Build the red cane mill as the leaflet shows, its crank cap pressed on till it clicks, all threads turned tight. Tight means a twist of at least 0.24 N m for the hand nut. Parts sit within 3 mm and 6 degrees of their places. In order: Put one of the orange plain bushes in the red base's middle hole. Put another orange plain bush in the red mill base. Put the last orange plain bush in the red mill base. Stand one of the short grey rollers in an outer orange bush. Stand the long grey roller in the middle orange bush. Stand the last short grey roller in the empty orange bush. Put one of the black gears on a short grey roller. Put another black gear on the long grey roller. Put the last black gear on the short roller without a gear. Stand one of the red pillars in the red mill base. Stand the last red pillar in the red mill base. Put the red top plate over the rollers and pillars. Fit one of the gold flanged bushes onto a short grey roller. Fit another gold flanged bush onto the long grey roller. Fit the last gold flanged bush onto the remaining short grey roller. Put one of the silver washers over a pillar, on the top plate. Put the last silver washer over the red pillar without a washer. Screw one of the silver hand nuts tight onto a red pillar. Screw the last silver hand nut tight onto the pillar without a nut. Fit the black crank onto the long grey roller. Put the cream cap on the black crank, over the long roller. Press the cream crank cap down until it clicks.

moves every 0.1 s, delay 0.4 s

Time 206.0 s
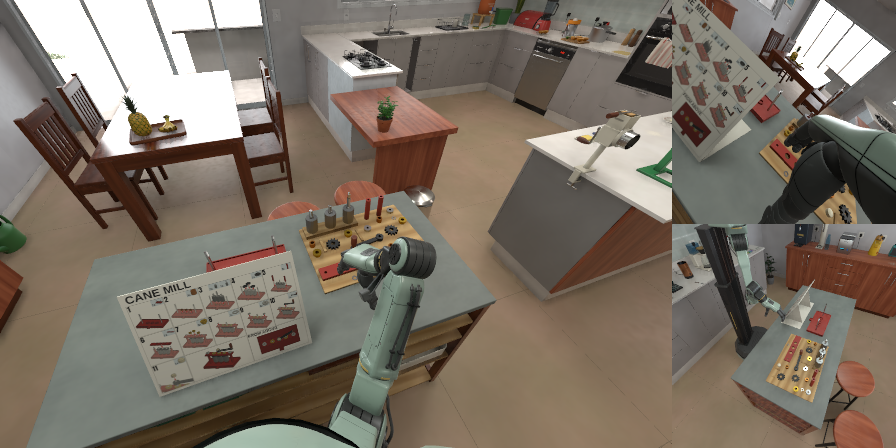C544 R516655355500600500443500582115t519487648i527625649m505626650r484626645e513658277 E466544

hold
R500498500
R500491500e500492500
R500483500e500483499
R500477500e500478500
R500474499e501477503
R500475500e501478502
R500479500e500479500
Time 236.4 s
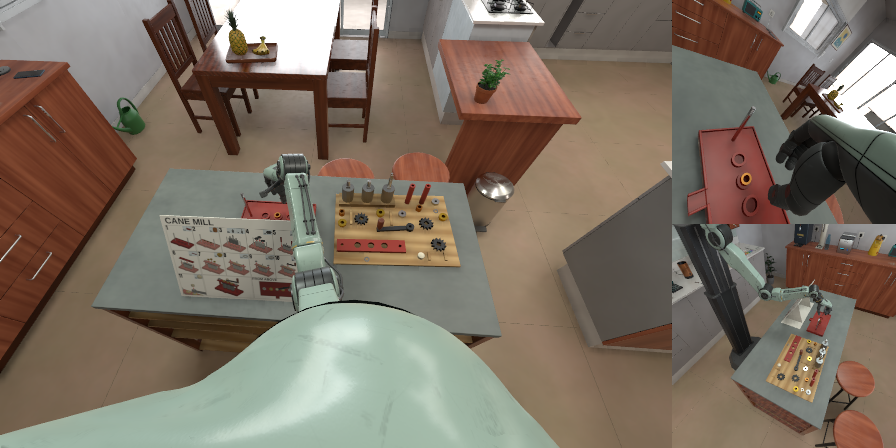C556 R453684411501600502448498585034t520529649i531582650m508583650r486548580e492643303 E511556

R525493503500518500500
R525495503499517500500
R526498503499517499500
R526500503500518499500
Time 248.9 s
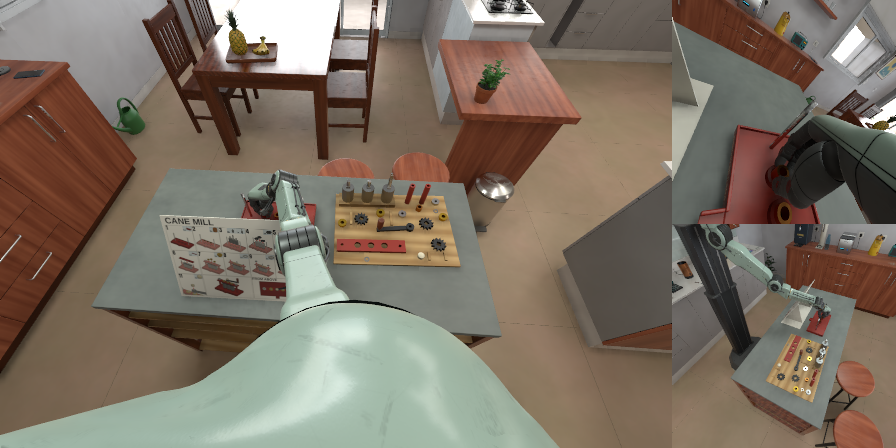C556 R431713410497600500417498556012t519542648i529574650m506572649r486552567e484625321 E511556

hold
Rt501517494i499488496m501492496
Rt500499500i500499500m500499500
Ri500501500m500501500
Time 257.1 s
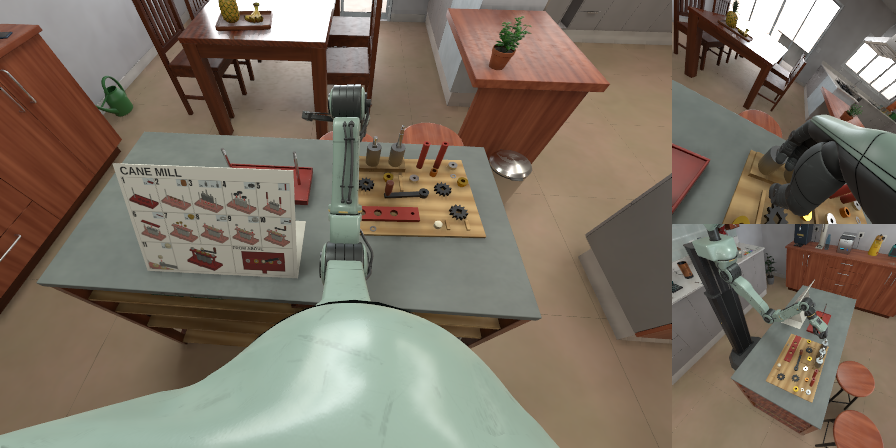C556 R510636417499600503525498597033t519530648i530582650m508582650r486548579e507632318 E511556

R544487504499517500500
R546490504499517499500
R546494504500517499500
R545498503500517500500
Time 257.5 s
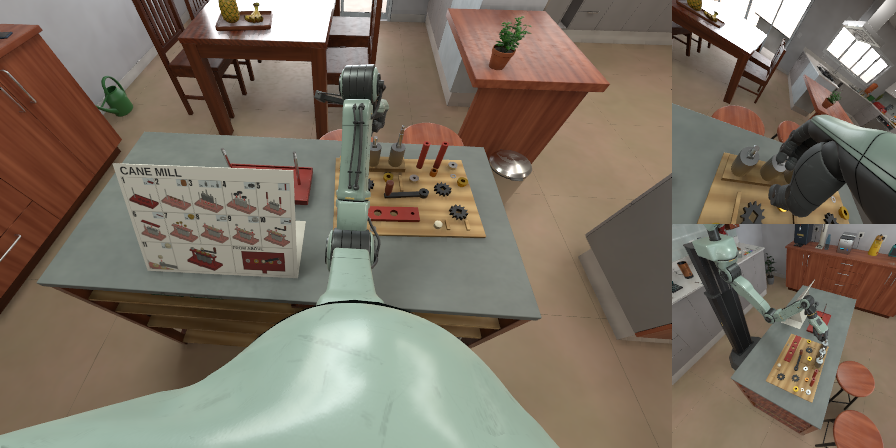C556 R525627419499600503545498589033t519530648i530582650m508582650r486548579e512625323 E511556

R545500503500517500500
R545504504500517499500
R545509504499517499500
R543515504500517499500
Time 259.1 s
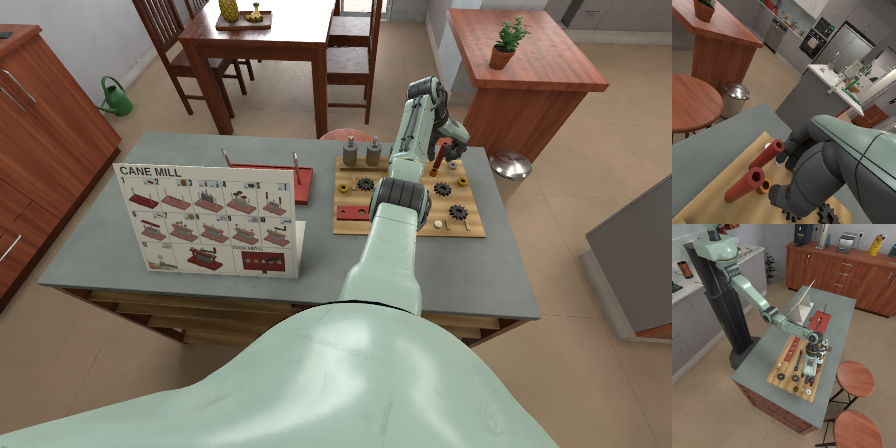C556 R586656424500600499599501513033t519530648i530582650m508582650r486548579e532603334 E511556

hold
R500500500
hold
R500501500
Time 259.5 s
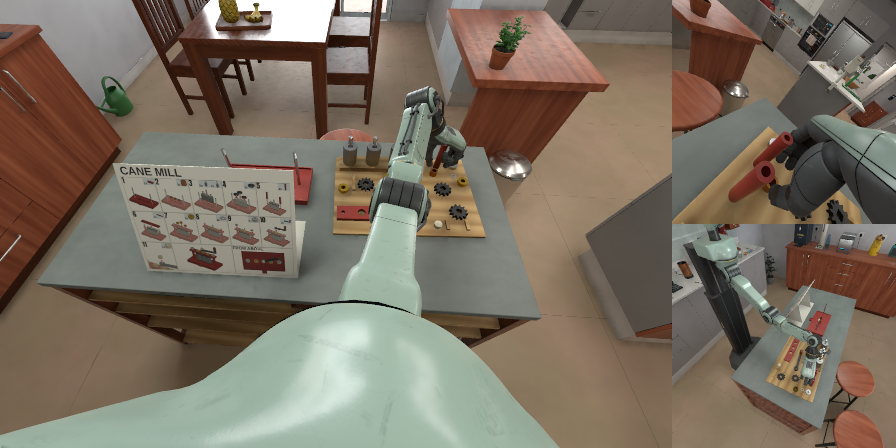C556 R586659425500600500599500512033t519530648i530582650m508582650r486548579e532604334 E511556

R500505499
R500509498
R500514498
R500516499
R500514499
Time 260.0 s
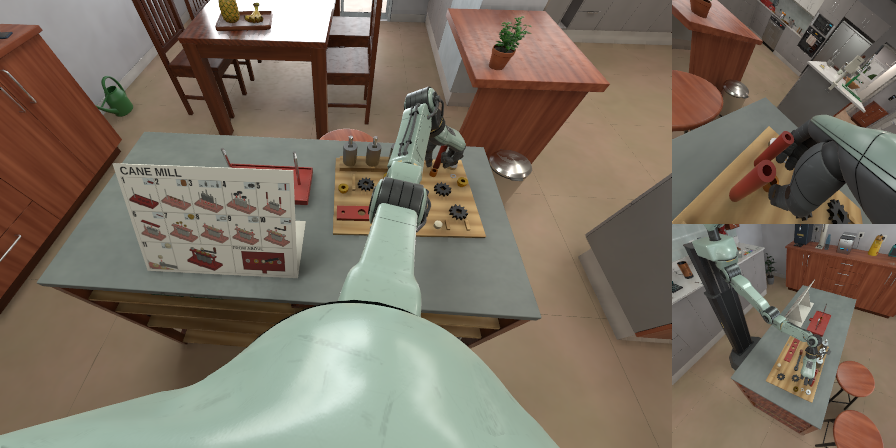C556 R585660425500600500599500513033t519530648i530582650m508582650r486548579e532604334 E511556

R500510499
R500505500
hold
hold
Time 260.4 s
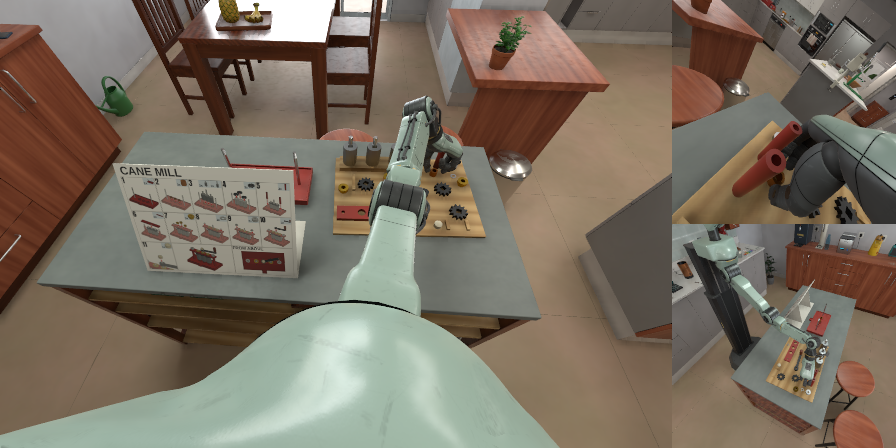C556 R585666424500600500599500513033t519530648i530582650m508582650r486548579e532605333 E511556

hold
Rt500503500i500498500m500497500
Rt500505500i500496500m500495500
hold
Rt500503500i500496500m500495500
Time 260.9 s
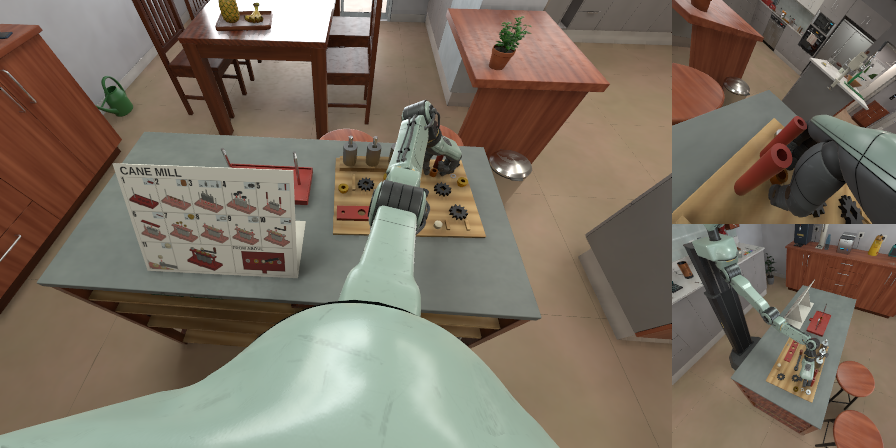C556 R585668424500600500599500513033t519530648i530582650m508582650r486548579e532605333 E511556

Rt500503500i500496500m500495500
Ri500496500m500495500
Rt500503500i500496500m500495500
Rt500499500i500496500m499500500
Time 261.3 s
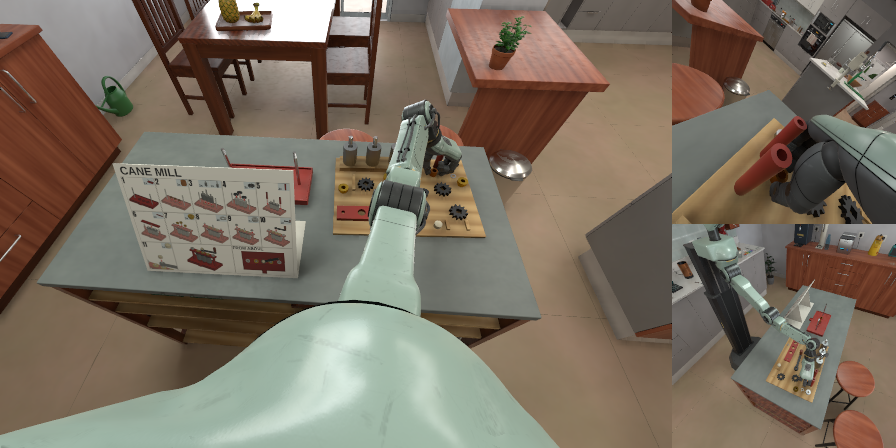C556 R585668424500600500599500513024t520535648i530578650m508577650r486548579e532605333 E511556

Ri500496500m500501500
Rt500506499i500499500m500496499
Rt502520494i499494497m500490496r500501497
Rt502522494i499493497m499490496r500500496
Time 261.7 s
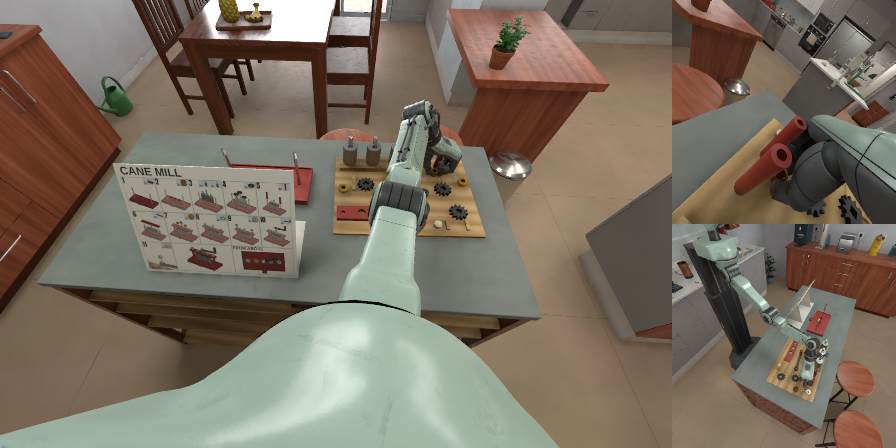C556 R585668424500600500599500513019t520535649i531574650m508573650r486548579e532605333 E511556

Rt502521493i498491496m499490495
Rt502523492i498488496m499488495r500500497
Rt502525491i498487495m500487494r500500497
Rt502526490i498486495m500487494r500501497
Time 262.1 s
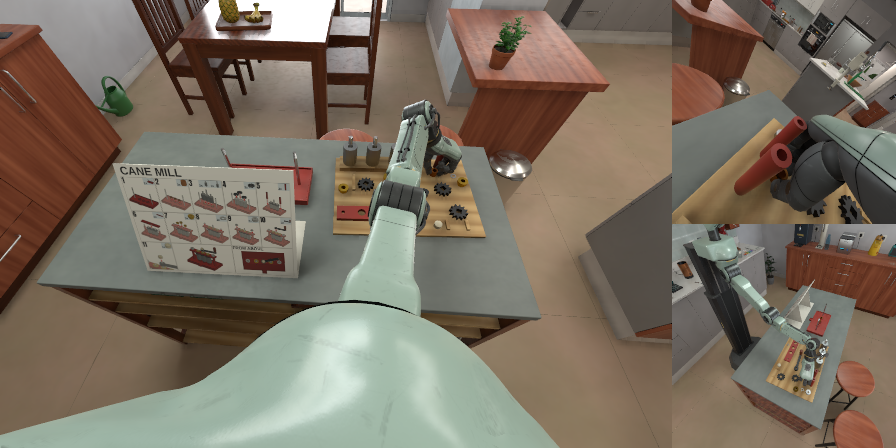C556 R585668424500600500599500513014t520539648i531573649m508571650r486549577e532605333 E511556

Rt502527490m499486494r500501497
R500499500t502528489i497485495r500501497
R500495500m499485493r500501497e500495500
R500489500t503529488i497484494r500501497e500489500
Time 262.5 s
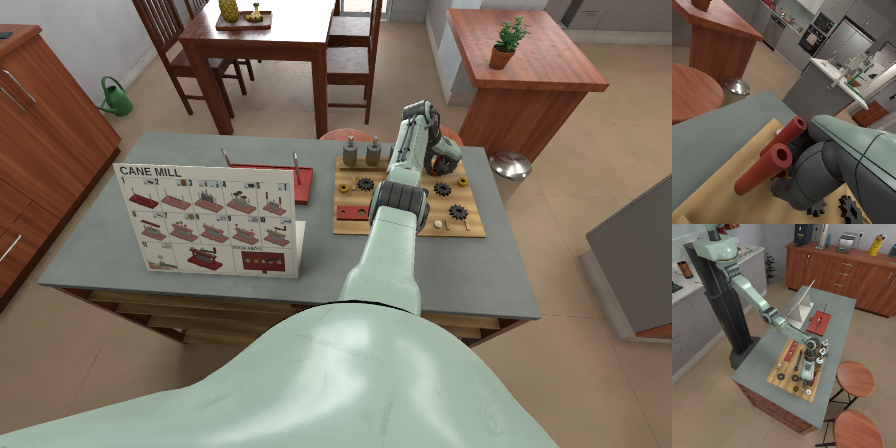C556 R585668424500600500599500513013t520540648i531573649m508571649r486549573e532605333 E511556

R500484500r500501498e500484500
R500480499t503530488i497483494m500485493r500501498e500481500
R500475500r500501499e500479500
R500475500t502531487i496482493m499484492e500479500
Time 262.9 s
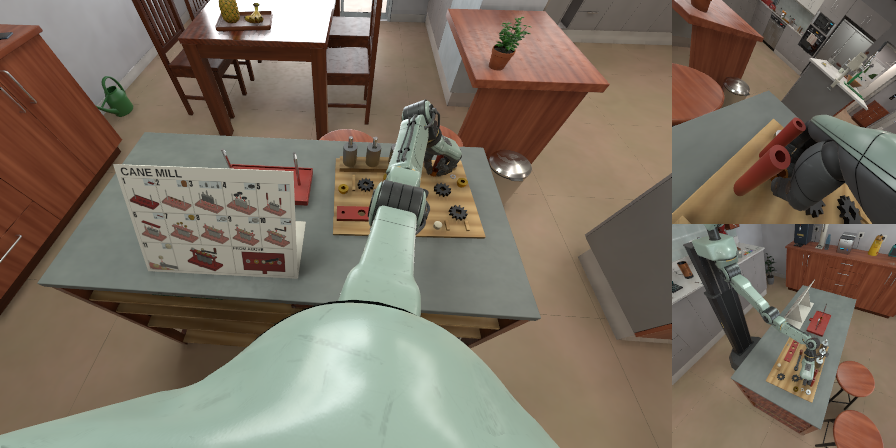C556 R585667424500600500599500513012t520540648i531573649m507570649r486550569e532605333 E511556

R499477500e500480500
R499479500e500480500
R500479500t503533486i497481493e500479500
R500479500e500479500
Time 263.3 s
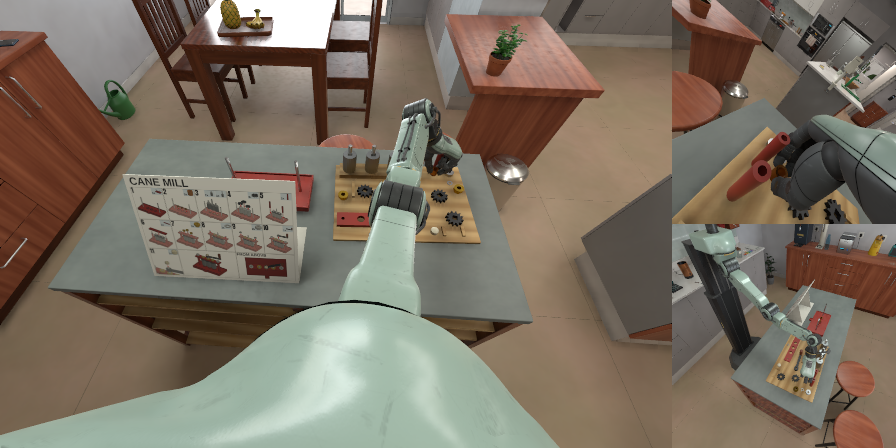C556 R586666424500600500599500513012t520540648i532573650m508570650r486552567e532605333 E511556

R500479500e500479500
R500479499i496481492e500479500
R500479500e500479500
R500480500t503534485i495480492m500484491e500479500
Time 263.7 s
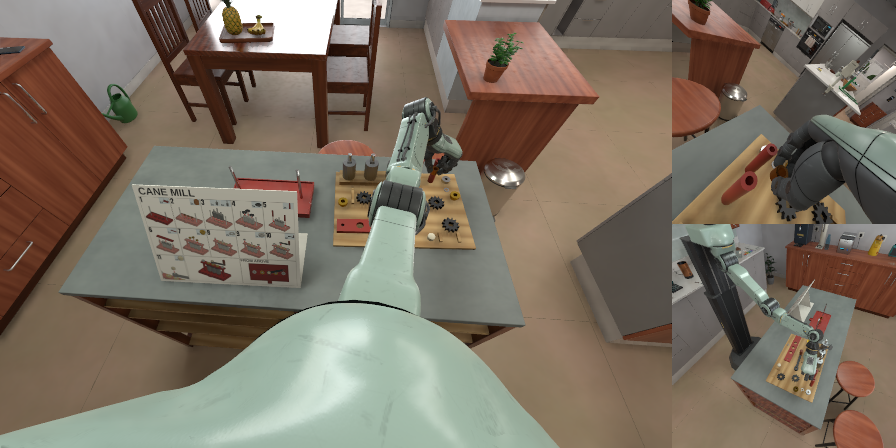C556 R585666424500600500599500513011t520540648i532573650m507569649r486552567e532605333 E511556

R500480500e500479500
R500479500e500479500
R500479500e500479500
R500478500e500479500
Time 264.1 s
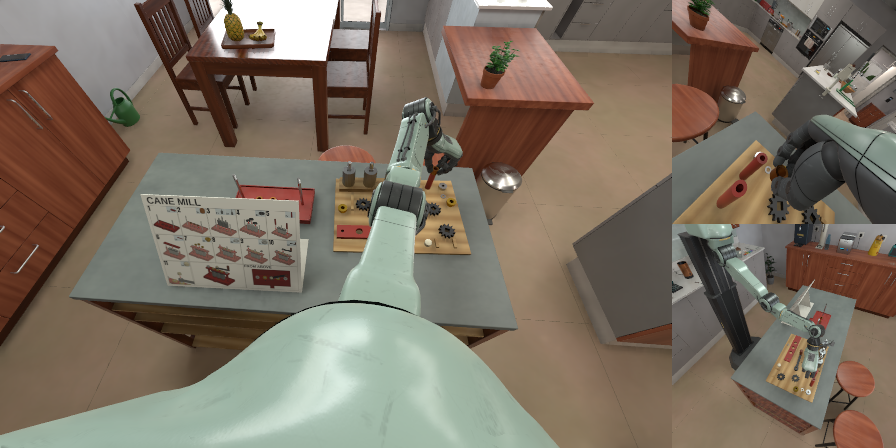C556 R585666424500600500599500513011t520540648i532573649m506569649r486552567e532605333 E511556

R500480499e500479500
R500481500e500478500
R500484500e500478501
R500487500e500482501
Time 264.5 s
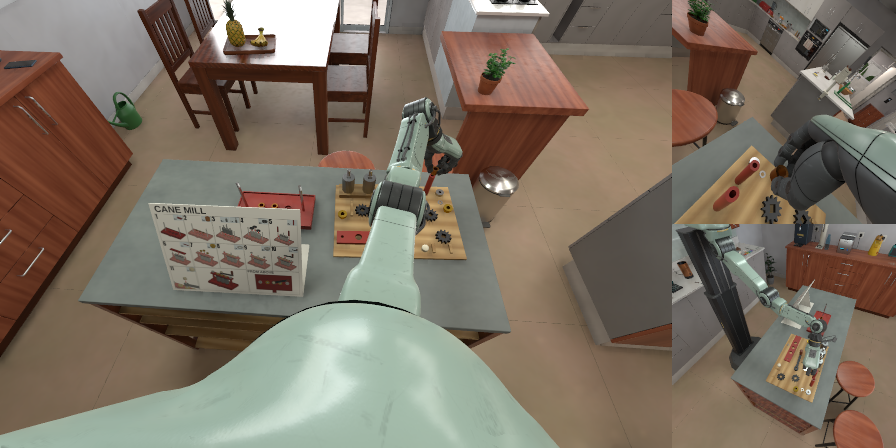C556 R585666424500600500599500513011t520540648i530573650m506569649r486552567e532605333 E511556

R500493499e500492501
hold
R500500500t502534485i497479491m501484492
hold
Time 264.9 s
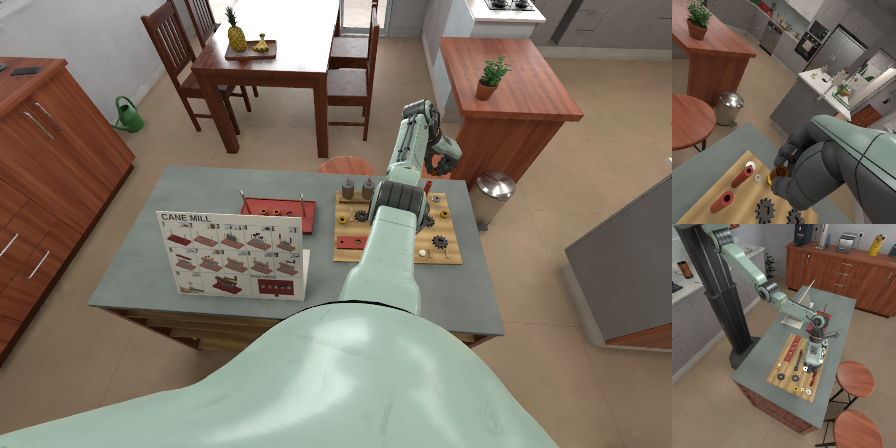C556 R585668424500600500599500513011t520540648i530573650m506569649r486552567e532605333 E511556

hold
hold
R496496500500499500500
R490493499500498500500
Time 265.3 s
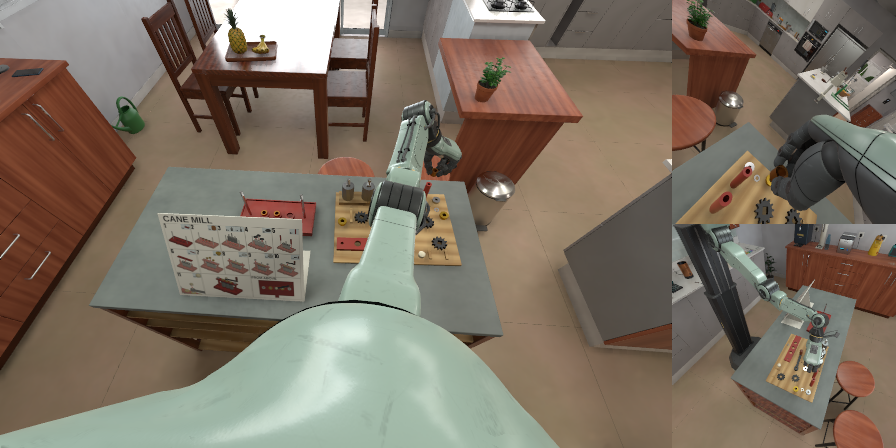C556 R585668424500600500599500513012t520540648i531573650m507569649r486552567e532605333 E511556

R481492498500495500500
R474492497500491500500
R469492496499487500500
R467492496499484500500
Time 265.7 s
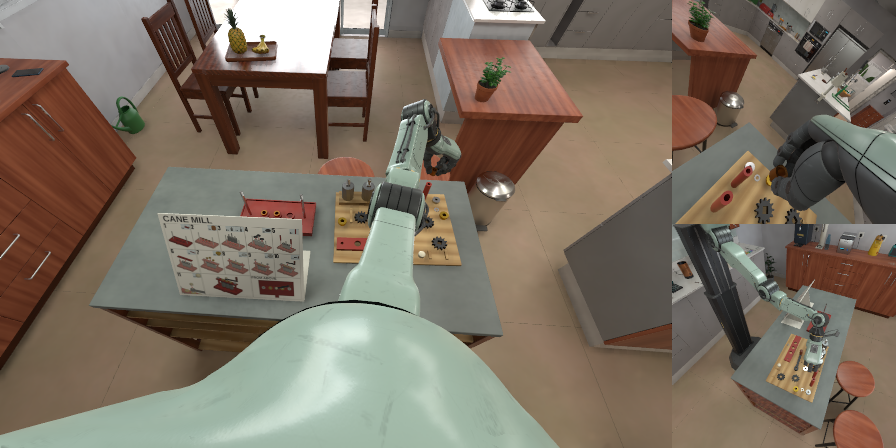C556 R583666424500600500599500514012t520540648i532572649m508569649r486552567e530608332 E511556

R465493497500482500500
R465495497500482500500
R465496497500481500500
R465496497500481501500
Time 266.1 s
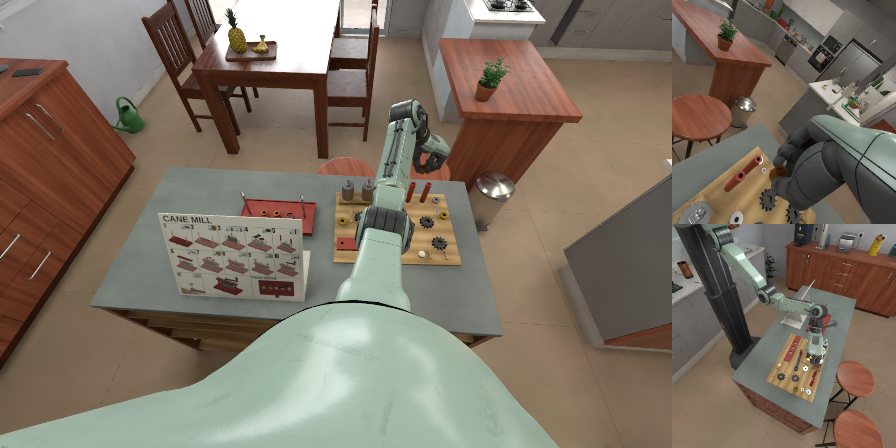C556 R570663422500600499595500533012t520540648i532572649m508569649r486552567e524620326 E511556

R465497496500482501500
R465497496500482500500
R465497497500481500500
R464498497499481501500
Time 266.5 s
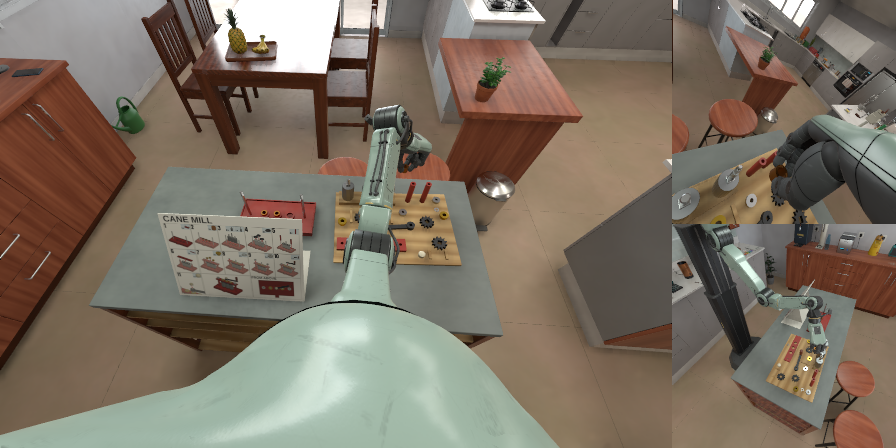C556 R555661420500600500581500558012t520540648i532572649m508569649r486552567e519630318 E511556

R465499496499482501500
R465499497500482501500
R465500497500482501500
R465500496500482500500
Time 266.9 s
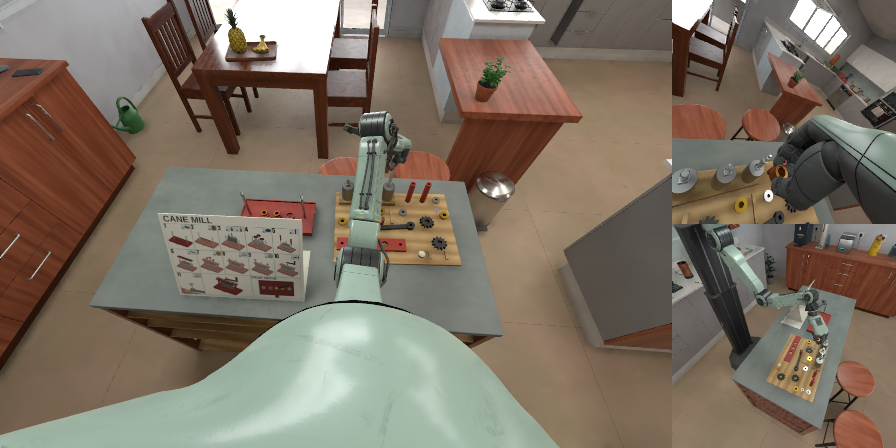C556 R541659419501600500564499577012t520540648i532572649m508569649r486552567e515635314 E511556

R464501496500481500500
R464502497500481501500
R465502497500482501500
R465503496500482501500
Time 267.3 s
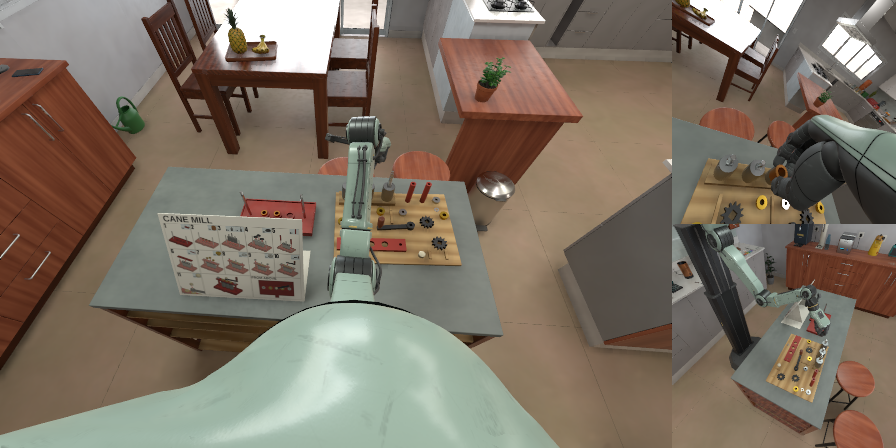C556 R523659417501600500536500593012t520540648i532572649m508569649r486552567e510639310 E511556

R465504496499482501500
R465505497499482501500
R466505497500481500500
R466507496500481500500i495479491m499484492
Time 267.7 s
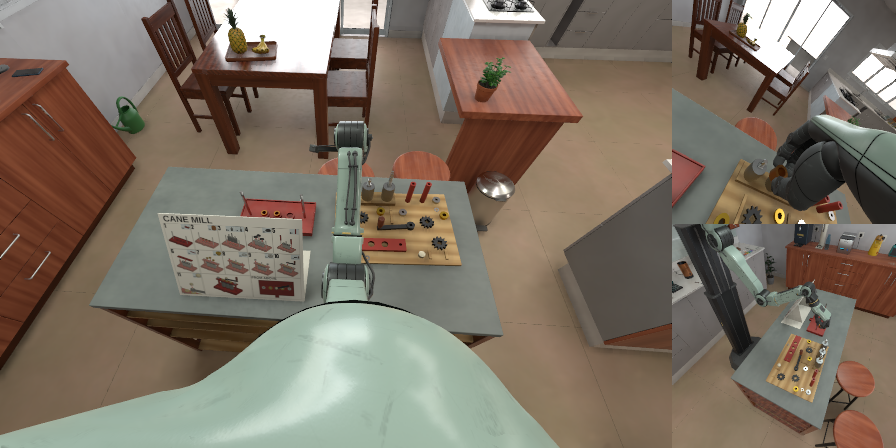C556 R507661415501600500508500600012t520540648i532572649m508569649r486552567e507641307 E511556

R466508496500482501500
R466509497500482501500
R466511497500482501500
R467513497500482501500
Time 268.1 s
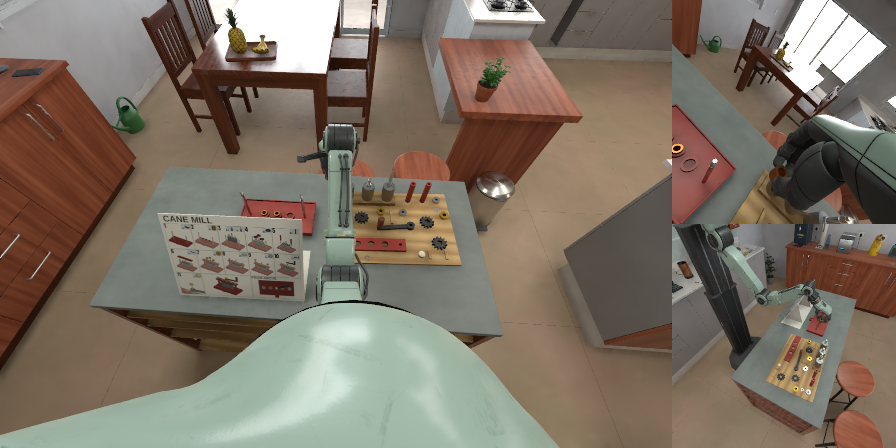C556 R491663413501600500479501598012t520540648i532572649m508569649r486552567e504642307 E511556

R469515497500481501500
R470517497500481501500
R472520497500482500500
R474523497500482500500
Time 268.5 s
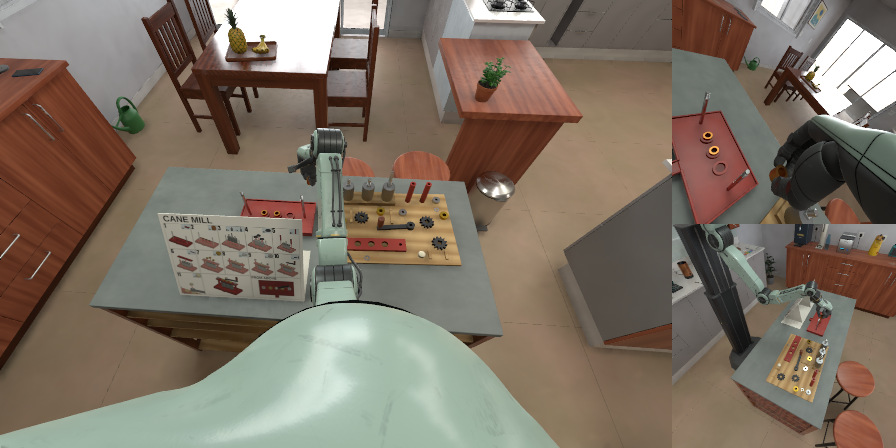C556 R476668411501600500452501588012t520540648i531573649m508569649r486552567e501641307 E511556

R477526498500482501500
R481529498500482501500
R486536498500486501500
R491543499501492501500
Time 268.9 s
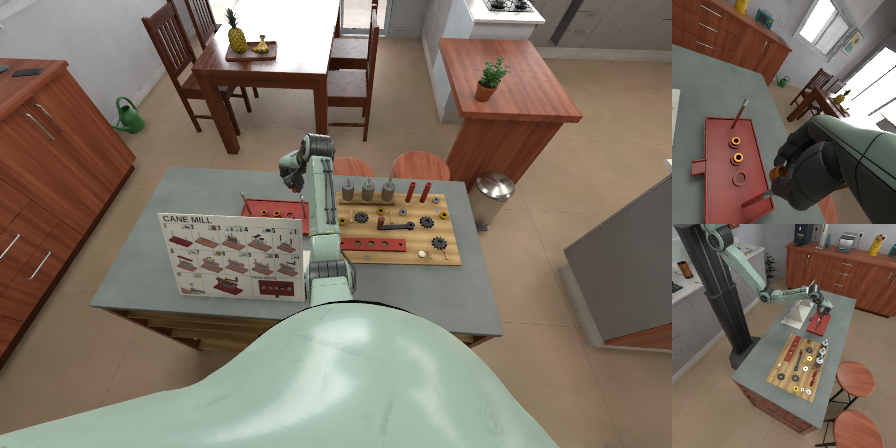C556 R463677410501600500429501570012t520540648i531573649m508569649r486552567e498639309 E511556

R495544499501496500500
R499541499
R501530500
R501519500
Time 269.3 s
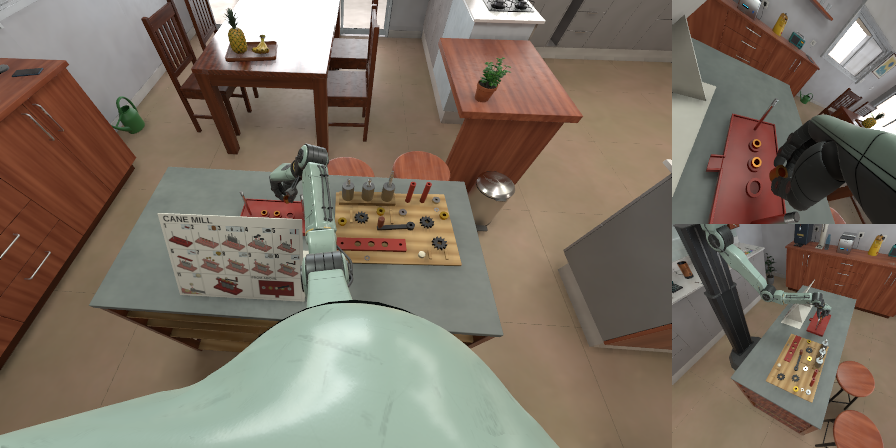C556 R457691409501600500416501555012t520540648i531573649m508569649r486552567e497637312 E511556

R501510500
R501504500
R500501500
hold
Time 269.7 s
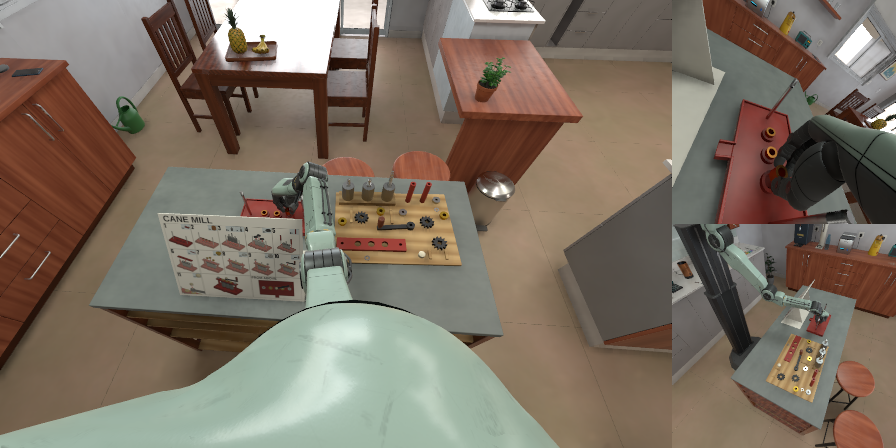C556 R456707409501600500415501553012t520540648i531573649m508569649r486552567e496636313 E511556

R500500500
hold
hold
R501501500503500500500
R501502500505500501500
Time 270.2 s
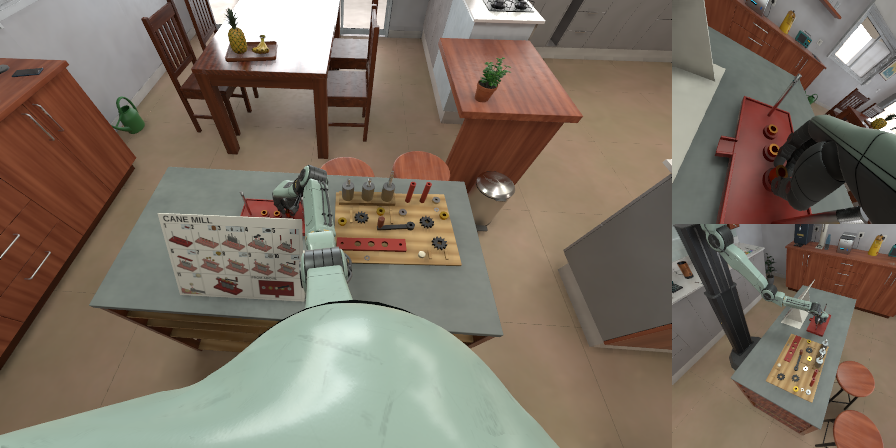C556 R456709409501600500415500553012t520540648i531573649m508569649r486552567e496636313 E511556

R501503499
R501503500501500500500
R500504501
hold
R499501500
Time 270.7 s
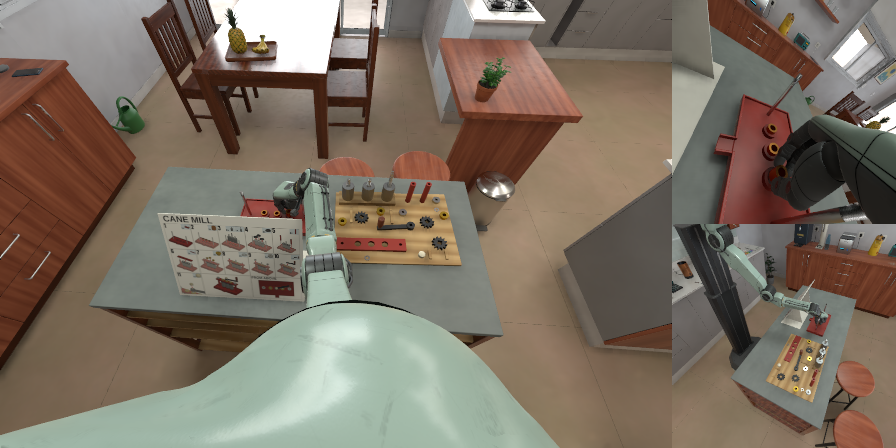C556 R456710409500600505415497553012t520540648i531573649m508569649r486552567e497638311 E511556

hold
R500500499
R501500499
hold
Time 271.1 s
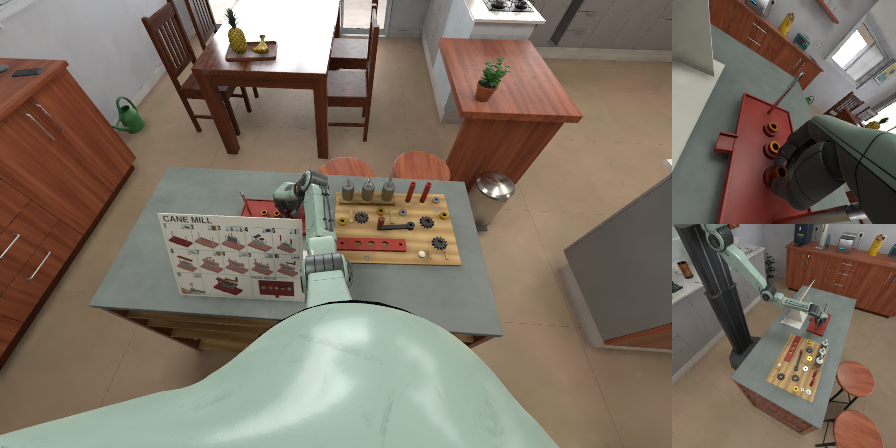C556 R456711409500600505415497553012t520540648i531573649m508569649r486552567e497637311 E511556

R501500501
hold
Rt502533486i496478491
R500501500
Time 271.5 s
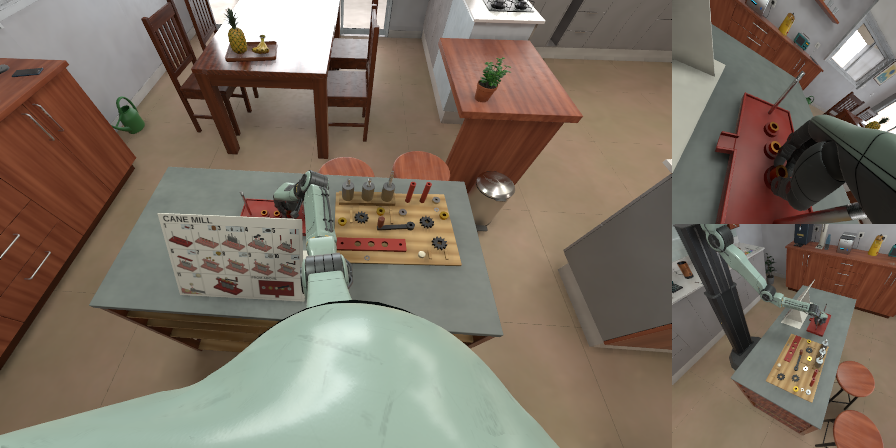C556 R456711409500600505415497553012t520540648i531573649m508569649r486552567e497638311 E511556

R500503500
R500503499
hold
hold
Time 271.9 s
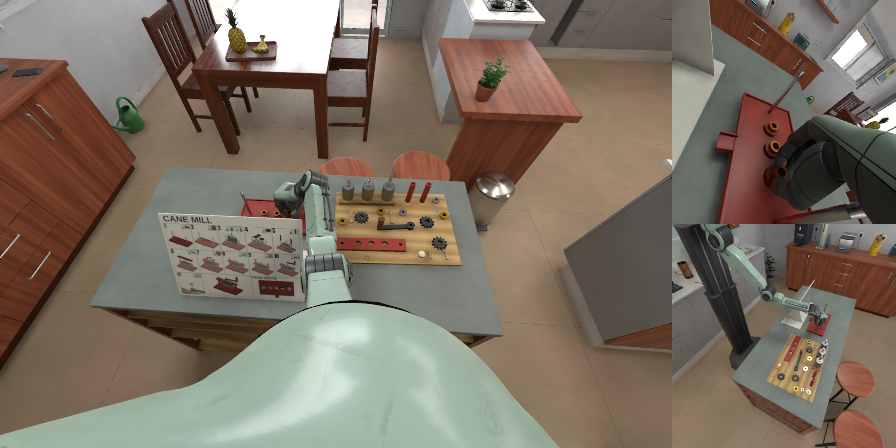C556 R456711409500600505415497553012t520540648i531573649m508569649r486552567e497637311 E511556

R500501500
Rt501526490i496483493m499488494
Rt500509497i499494498m500496498
Rt500499500i501500500m501500500
Ri500501500m501501500
Rm500501500
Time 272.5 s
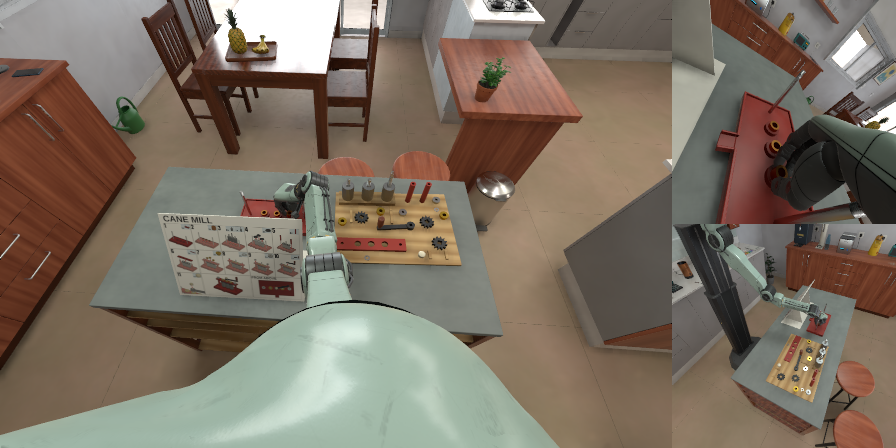C556 R456712409500600505415497553012t520540648i531573649m508569649r486552567e497637311 E511556

Rt500501500i499502500m500501500
Rt500498500i500502500m500503500
Rt500495500i500506500m500510500r500499504
Rt500494500i500506500m500511500r500499506
